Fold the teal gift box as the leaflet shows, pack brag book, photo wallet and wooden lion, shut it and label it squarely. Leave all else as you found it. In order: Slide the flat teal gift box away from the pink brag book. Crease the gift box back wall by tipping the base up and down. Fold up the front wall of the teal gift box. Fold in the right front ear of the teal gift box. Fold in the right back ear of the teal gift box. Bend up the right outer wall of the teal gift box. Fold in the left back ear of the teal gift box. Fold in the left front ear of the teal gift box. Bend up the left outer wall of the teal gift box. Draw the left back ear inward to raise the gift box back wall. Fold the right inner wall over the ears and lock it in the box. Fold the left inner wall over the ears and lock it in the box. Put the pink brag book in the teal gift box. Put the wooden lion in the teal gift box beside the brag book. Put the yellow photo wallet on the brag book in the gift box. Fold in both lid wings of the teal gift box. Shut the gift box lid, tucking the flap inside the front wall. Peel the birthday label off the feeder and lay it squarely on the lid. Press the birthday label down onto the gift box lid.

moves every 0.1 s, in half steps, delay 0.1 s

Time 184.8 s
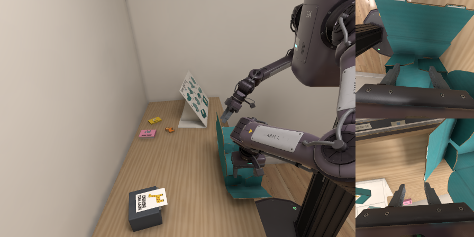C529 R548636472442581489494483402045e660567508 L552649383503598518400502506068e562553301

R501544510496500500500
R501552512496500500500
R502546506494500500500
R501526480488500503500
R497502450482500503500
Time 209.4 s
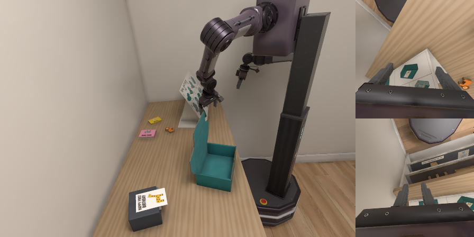C529 R599632575475597507472500404030e700578549 L530635499503594534418522446101e532516423

L423510440498480495500
L419510444495478496500
L415510455494476498500
L411512465494476500500
L409516475494474504500
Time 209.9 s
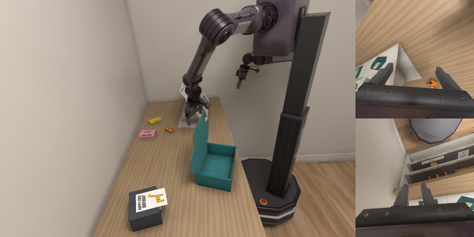C529 R599632575475597507472500404030e700578549 L506639485500595530432522430101e532514423

L407516485493474506500
L405516495492474508500
L405516504492474510500
L405516510494472510500
L405516514493472512500
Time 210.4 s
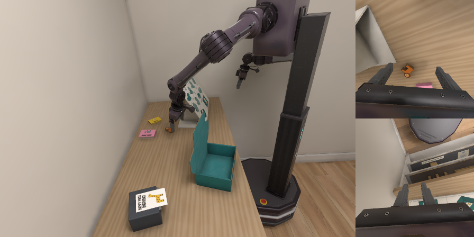C529 R599632575475597507472500404030e700578549 L479644484486596523451514414101e532533426

L406518521494472515500e490570546
L409518525494472515500e485564557
L408518528493472517500e483560567
L409520531494472519500
L410518534496472520500
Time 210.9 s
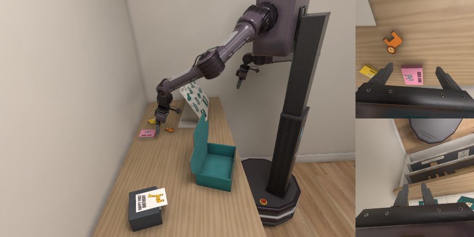C529 R599632575475597507472500404030e700578549 L453650491469594511475503403101e528550442

L419516533497474518500
L450508520497484512500
hold
hold
hold
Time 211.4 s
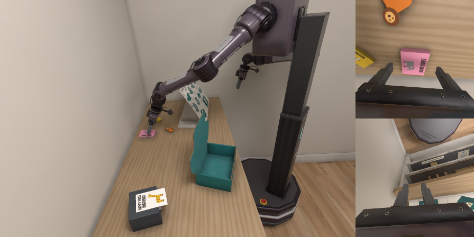C529 R599632576475597507472500404030e701578549 L441653496460592505487500401101e526556454

hold
hold
L500498504
hold
L502496501
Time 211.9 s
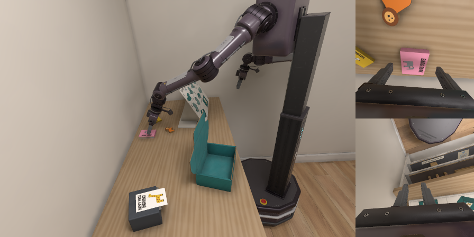C529 R599633575475597507472500404030e700578549 L441653496460591505487500401101e526556454

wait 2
L503498499
L500506500
L497518503500498500500
L494526504
L495530502
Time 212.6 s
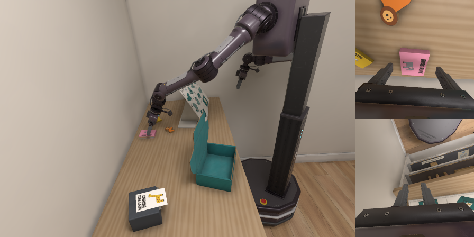C529 R599632575475597507472500404030e700578549 L440656496460592505488500401101e526557459

L500532500
L502530501
L504522500
hold
L503498499
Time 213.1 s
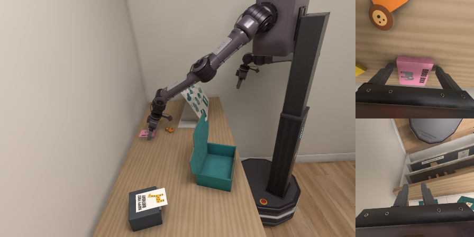C529 R599632575475597507472500404030e701578549 L439664497460592505488500401101e526560466

hold
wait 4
L504496500
hold
hold
hold
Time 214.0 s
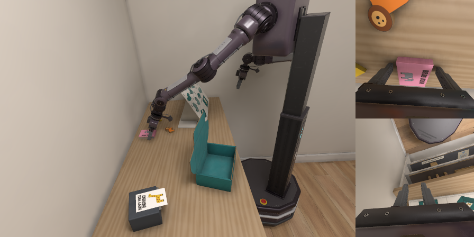C529 R599632575475597507472500404030e701578549 L439664496460591505488500401101e526560466

L504496500500498500468
hold
hold
hold
hold
hold
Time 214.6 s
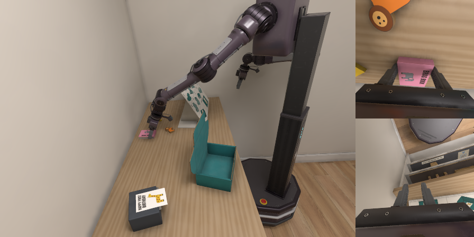C529 R599632575475597507472500404030e701578549 L439664496460591505489500401074e526560466

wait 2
L504482500500500500490
L507454499
L510434498
L512428498
L530440491504502495500
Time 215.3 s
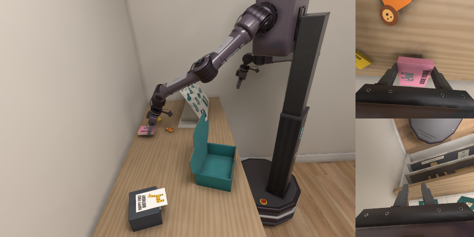C529 R599632575475597507472500404030e701578549 L440652496460591505489500401074e526556454

L563460474512504488500e510464424
L588474466516504483500
L600478464514504482500
L603480472513504484500
L604480479511504485500
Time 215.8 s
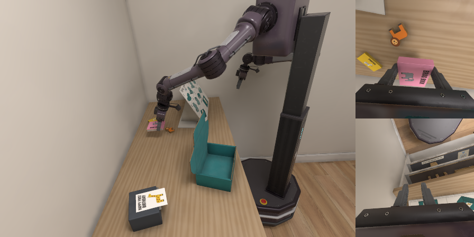C529 R599632575475597507472500404030e700578549 L462644488473595516486513402074e531543432

L604482485510502487500
L602482489509502489500
L605484492508504490500
L606484495508502492500
L608484496506502492500
